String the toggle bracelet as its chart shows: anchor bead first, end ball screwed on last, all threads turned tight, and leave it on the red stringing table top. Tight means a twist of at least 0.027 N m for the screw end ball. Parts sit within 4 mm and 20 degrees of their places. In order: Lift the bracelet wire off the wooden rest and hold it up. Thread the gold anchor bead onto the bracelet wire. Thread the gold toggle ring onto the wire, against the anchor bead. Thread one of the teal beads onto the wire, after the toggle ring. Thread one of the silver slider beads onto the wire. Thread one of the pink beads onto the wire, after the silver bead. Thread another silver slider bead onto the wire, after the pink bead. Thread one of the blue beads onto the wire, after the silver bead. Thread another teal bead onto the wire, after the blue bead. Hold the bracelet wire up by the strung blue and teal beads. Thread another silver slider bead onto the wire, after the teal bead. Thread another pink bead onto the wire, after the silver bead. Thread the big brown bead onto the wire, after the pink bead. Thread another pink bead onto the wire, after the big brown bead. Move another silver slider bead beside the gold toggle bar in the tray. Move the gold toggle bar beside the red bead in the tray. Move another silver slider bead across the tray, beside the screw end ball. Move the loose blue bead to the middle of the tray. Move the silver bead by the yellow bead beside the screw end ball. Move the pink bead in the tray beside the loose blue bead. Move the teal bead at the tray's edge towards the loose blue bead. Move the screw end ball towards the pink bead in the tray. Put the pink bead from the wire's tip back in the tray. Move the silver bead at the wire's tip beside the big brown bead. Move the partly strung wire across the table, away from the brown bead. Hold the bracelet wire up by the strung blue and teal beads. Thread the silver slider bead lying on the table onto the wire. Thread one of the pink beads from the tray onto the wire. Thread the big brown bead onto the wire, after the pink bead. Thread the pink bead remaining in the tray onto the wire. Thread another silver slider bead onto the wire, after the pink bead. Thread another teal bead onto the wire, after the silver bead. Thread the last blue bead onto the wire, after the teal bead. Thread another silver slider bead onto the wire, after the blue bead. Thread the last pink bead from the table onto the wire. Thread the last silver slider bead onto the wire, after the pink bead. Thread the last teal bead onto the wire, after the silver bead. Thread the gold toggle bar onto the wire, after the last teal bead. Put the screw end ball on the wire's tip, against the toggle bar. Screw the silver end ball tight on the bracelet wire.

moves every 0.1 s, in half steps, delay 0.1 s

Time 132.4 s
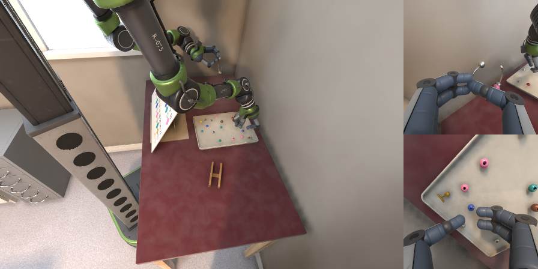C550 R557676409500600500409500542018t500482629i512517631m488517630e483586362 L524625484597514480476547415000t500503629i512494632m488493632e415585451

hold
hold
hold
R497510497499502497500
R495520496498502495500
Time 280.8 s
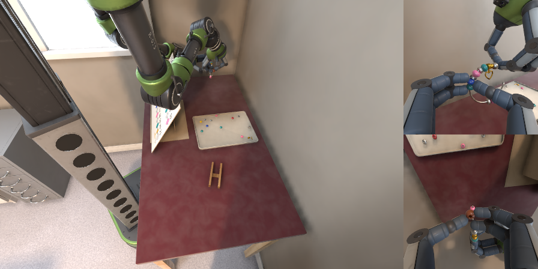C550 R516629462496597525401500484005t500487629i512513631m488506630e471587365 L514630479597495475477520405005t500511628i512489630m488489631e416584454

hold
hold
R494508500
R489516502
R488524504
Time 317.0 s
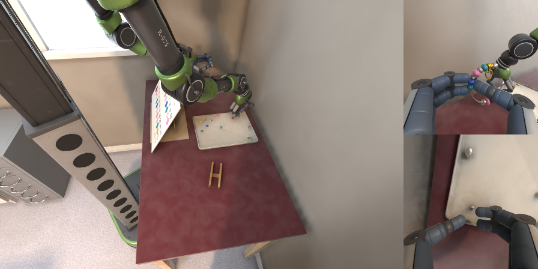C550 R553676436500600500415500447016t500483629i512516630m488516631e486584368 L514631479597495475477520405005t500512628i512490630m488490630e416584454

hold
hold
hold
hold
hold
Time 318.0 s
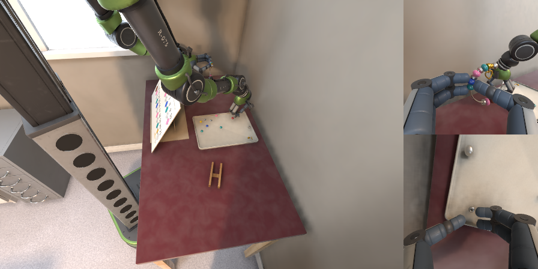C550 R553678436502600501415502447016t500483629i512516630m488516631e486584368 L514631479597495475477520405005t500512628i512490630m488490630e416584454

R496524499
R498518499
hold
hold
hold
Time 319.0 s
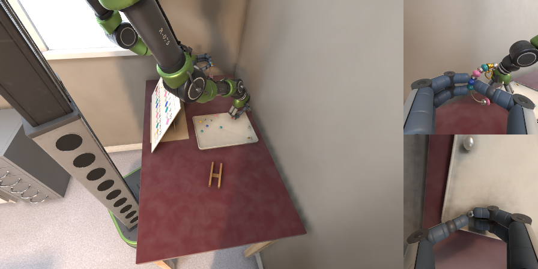C550 R553682436503600502415504447007t500488629i512511630m488512631e488583369 L514631479597495475477520405005t500512628i512490630m488490630e416584454

Rt500504501i500495500m500495500
Rt500499501i500501500m500495500
Rt500501499i500499499m500500499
Rt500503498i500497498m500500499
Rt500503498
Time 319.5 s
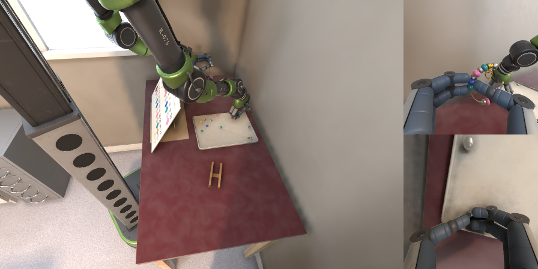C550 R553682436503600502415504447001t500490629i512510631m488506631e487583369 L514630479597495475477520405005t500512628i512490630m488490630e416584454

Rm500499499
hold
hold
R497496497
R497488497
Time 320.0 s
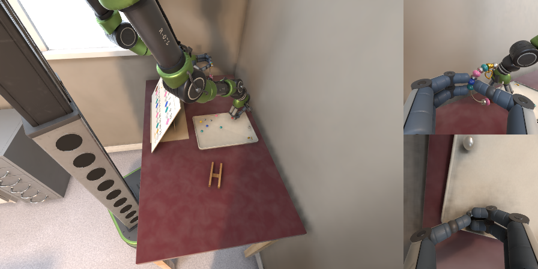C550 R553682436503600502415504447000t500491628i512510631m488506629e487583369 L514630479597495475477520405005t500512628i512490630m488490630e416584454

R497480497
R499470497
R499464497
R499460497
R499468497
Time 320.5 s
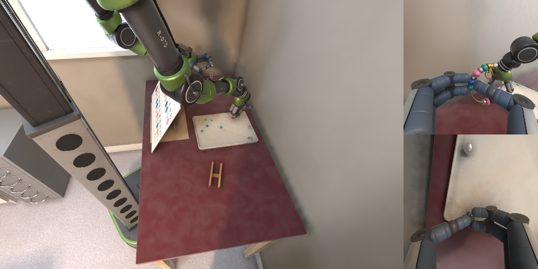C550 R553678436503600502415504447000t500491628i512510631m488506629e486584367 L514630479597495475477520405005t500512628i512490630m488490630e416584454

hold
Lt500495498i500503498
hold
hold
hold
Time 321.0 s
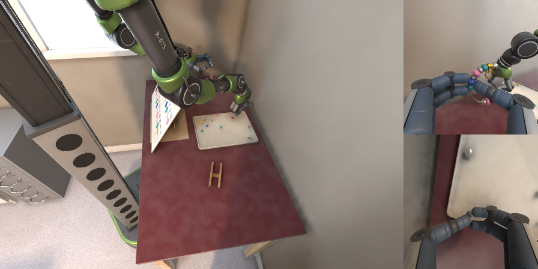C550 R553675436503600502415504447000t500491628i512510631m488506629e484585365 L514631479597495475477520405005t500512628i512490630m488490630e416584454

hold
hold
hold
hold
hold
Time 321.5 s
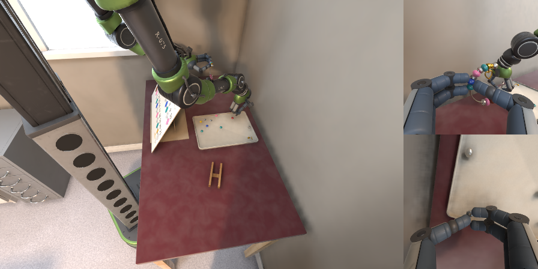C550 R553675436503600502415504447000t500491628i512510631m488506629e484585365 L514630479597495475477520405005t500512628i512489630m488490630e416584454

hold
hold
hold
hold
hold
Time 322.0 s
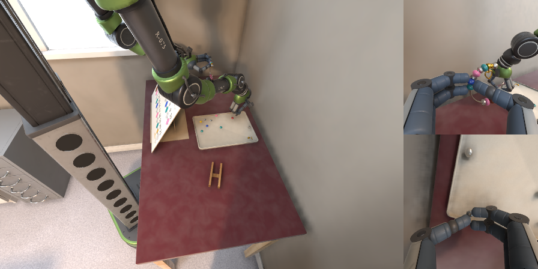C550 R553675436503600502415504447000t500491628i512510631m488506629e484585365 L514630479597495475477520405005t500512628i512489630m488490630e416584454

hold
hold
hold
hold
hold
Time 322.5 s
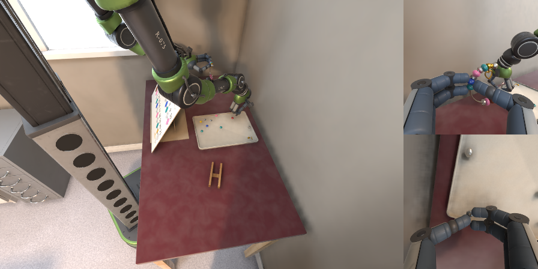C550 R553675436503600502415504447000t500491628i512510631m488506629e484585365 L514630479597495475477520405005t500512628i512489630m488490630e416584454

hold
hold
hold
hold
hold
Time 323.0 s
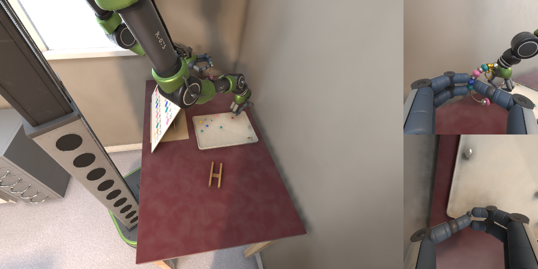C550 R553675436503600502415504447000t500491628i512510631m488506629e484585365 L514631479597495475477520405005t500512628i512489630m488490630e416584454

R490478505503506503500
R480456514505512504500
R461428530509518505500
R443410545508520507500
R432396556510522508500
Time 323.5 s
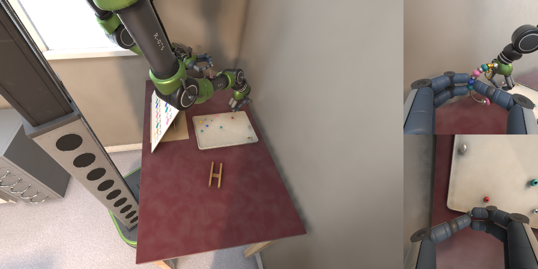C550 R550669438501600504412503452000t500491628i512510631m488506629e482586364 L514631479597495475477520405005t500512628i512489630m488490630e416584454

R427390558510524508500
R428384556512526509500
R429382553514528509500
R425382547516528508500
R419386545518528509500
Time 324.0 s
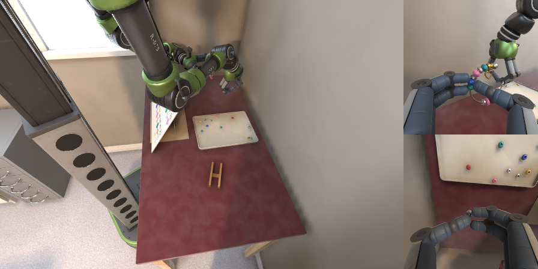C550 R538650449498599511406502465000t500491628i512510631m488506629e476587363 L514631479597495475477520405005t500512628i512489630m488490630e416584454

R408396547516524508500
R401410549514522507500
R408434547513516505500
R426456539511512504500
R452476525508508503500
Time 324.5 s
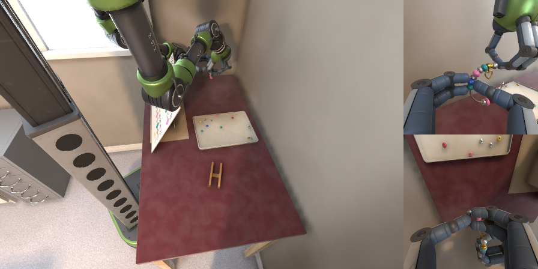C550 R520630459497597523402501482000t500491628i512510631m488506629e472588364 L514630479597495475477520405005t500512628i512489630m488490630e416584454

hold
hold
hold
Rt500502500i500496498
hold
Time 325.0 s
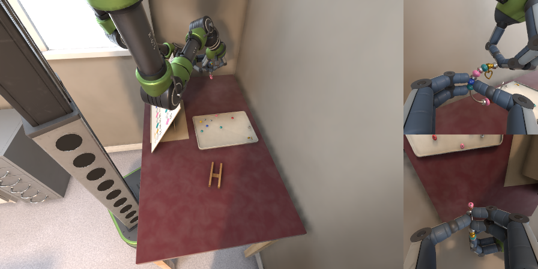C550 R515628462496597525401500485000t500491628i512510631m488506629e471587364 L514631479597495475477520405005t500512628i512489630m488490630e416584454

hold
hold
hold
hold
hold
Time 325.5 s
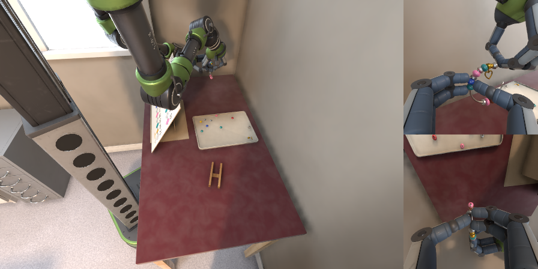C550 R515628462496597525401500485000t500491629i512510631m488506629e471587364 L514631479597495475477520405005t500512628i512489630m488490630e416584454

hold
hold
hold
hold
hold
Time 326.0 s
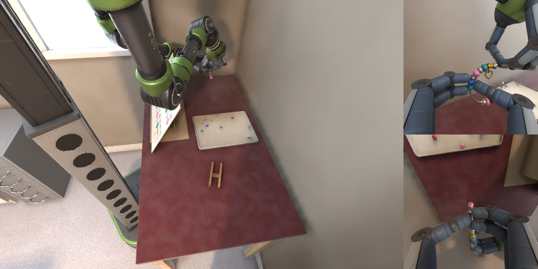C550 R515628462496597525401500485000t500491629i512510631m488506629e471587364 L514631479597495475477520405005t500512628i512489630m488490630e416584454

hold
hold
hold
hold
hold
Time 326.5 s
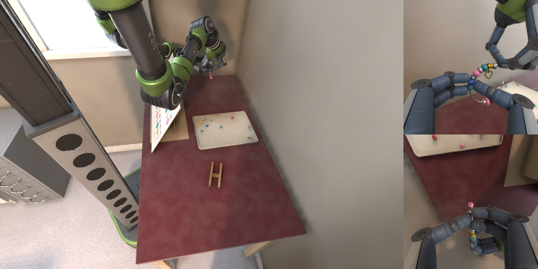C550 R515628462496597525401500485000t500491629i512510631m488506629e471587364 L514631479597495475477520405005t500512628i512489630m488490630e416584454

hold
hold
hold
hold
hold
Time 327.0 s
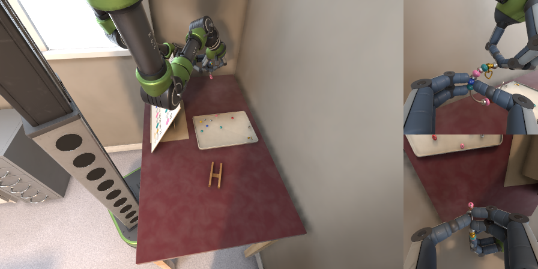C550 R515628462496597525401500485000t500491629i512510631m488506629e471587364 L514631479597495475477520405005t500512628i512489630m488490630e416584454

hold
hold
hold
hold
hold
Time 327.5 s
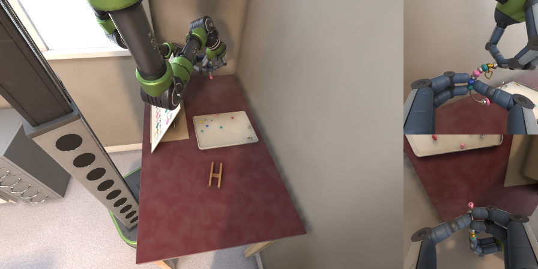C550 R515628462496597525401500485000t500491629i512510631m488506629e471587364 L514631479597495475477520405005t500512628i512489630m488490630e416584454

hold
hold
hold
hold
Rt500503498
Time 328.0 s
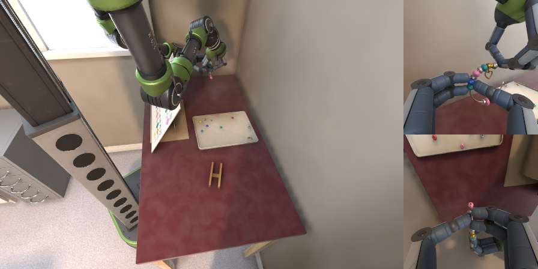C550 R515628462496597525401500485000t500491629i512510631m488506629e471587364 L514631479597495475477520405005t500512628i512489630m488490630e416584454

hold
hold
hold
hold
hold
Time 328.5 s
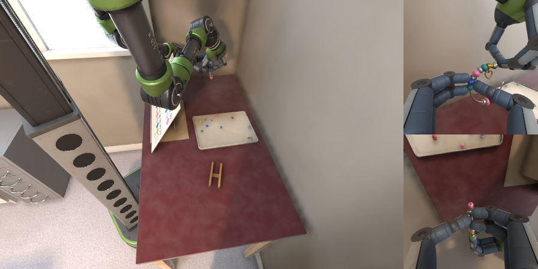C550 R515628462496597525401500485000t500492629i512510631m488506629e471587364 L514631479597495475477520405005t500512628i512489630m488490630e416584454

hold
hold
hold
hold
hold
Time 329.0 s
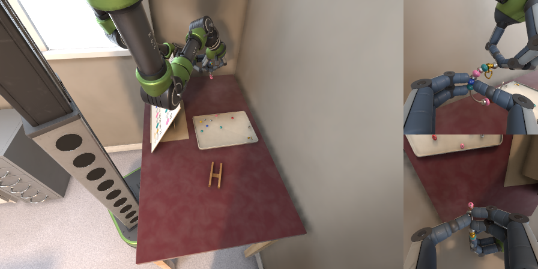C550 R515628462496597525401500485000t500492629i512510631m488506629e471587364 L514631479597495475477520405005t500512628i512489630m488490630e416584454

hold
hold
hold
hold
hold
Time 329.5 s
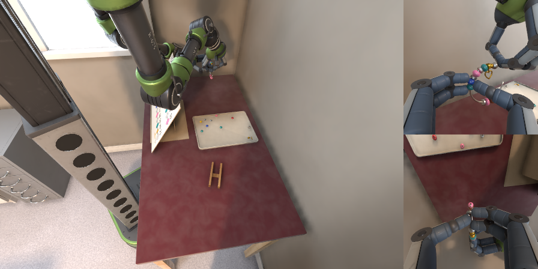C550 R515628462496597525401500485000t500492629i512510631m488506629e471587364 L514631479597495475477520405005t500512628i512489630m488490630e416584454

hold
hold
hold
hold
hold
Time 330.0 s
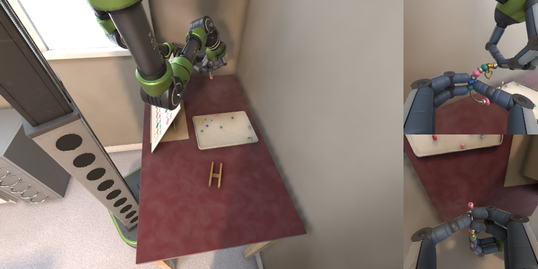C550 R515628462496597525401500485000t500492629i512510631m488506629e471587364 L514631479597495475477520405005t500512628i512489630m488490630e416584454

hold
hold
hold
hold
hold
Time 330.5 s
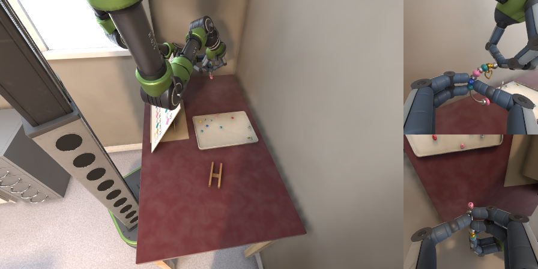C550 R515628462496597525401500485000t500492629i512510631m488506629e471587364 L514631479597495475477520405005t500512628i512489630m488490630e416584454

hold
hold
hold
hold
hold
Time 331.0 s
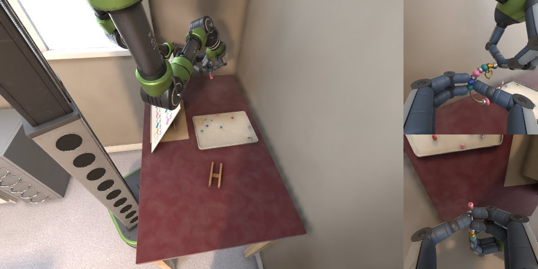C550 R515628462496597525401500485000t500492629i512510631m488506629e471587364 L514631479597495475477520405005t500512628i512489630m488490630e416584454

hold
hold
hold
R498510499
R497522503
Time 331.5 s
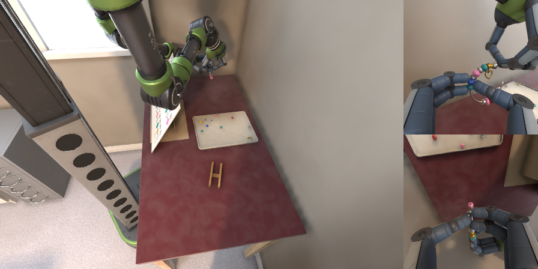C550 R515628462496597525401500485000t500492629i512510631m488506629e471587364 L514631479597495475477520405005t500512628i512489630m488490630e416584454

R496528505
R496528505
R497522503
R499516502
R499512502
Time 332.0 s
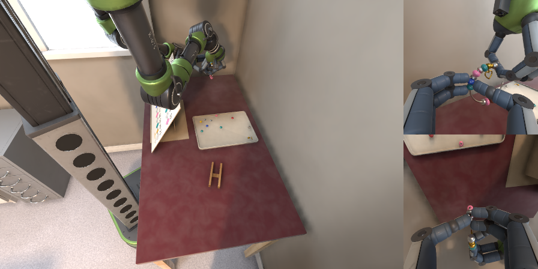C550 R515632463496597525401500485000t500492629i512510631m488506629e471587365 L514631479597495475477520405005t500512628i512489630m488490630e416584454

R500510500
R498508499
R498508499
hold
Ri500497499
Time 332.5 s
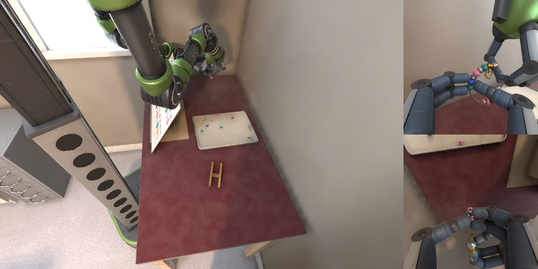C550 R515635463496597525401500485000t500492629i512510631m488506629e471587365 L514631479597495475477520405005t500512628i512489630m488490630e416584454

hold
hold
hold
hold
hold
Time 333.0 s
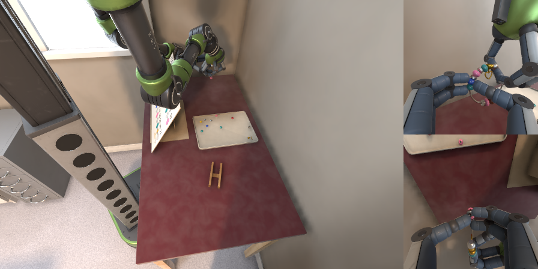C550 R515635463496597525401500485000t500492629i512510631m488506629e471587365 L514631479597495475477520405005t500512628i512489630m488490630e416584454

hold
hold
hold
hold
hold
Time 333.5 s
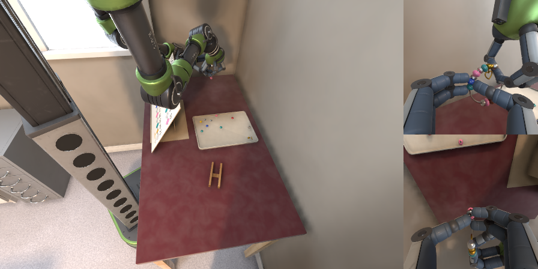C550 R515635463496597525401500485000t500492629i512510631m488506629e471587365 L514631479597495475477520405005t500512628i512489630m488490630e416584454

hold
hold
hold
hold
hold
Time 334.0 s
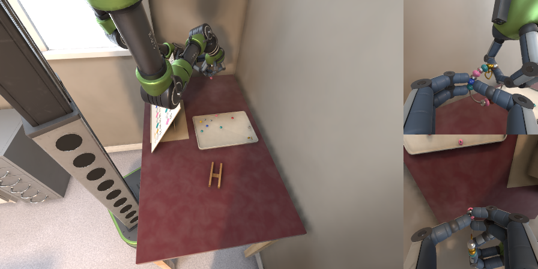C550 R515635463496597525401500485000t500492629i512510631m488506629e471587365 L514631479597495475477520405005t500512628i512489630m488490630e416584454

hold
hold
hold
hold
R498500499
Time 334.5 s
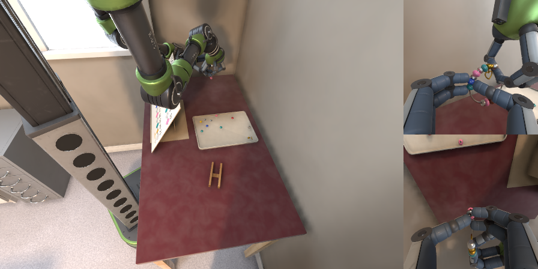C550 R515635463496597525401500485000t500492629i512510631m488506629e471587365 L514631479597495475477520405005t500512628i512489630m488490630e416584454

R498502499
R498504499
R500504500
hold
hold
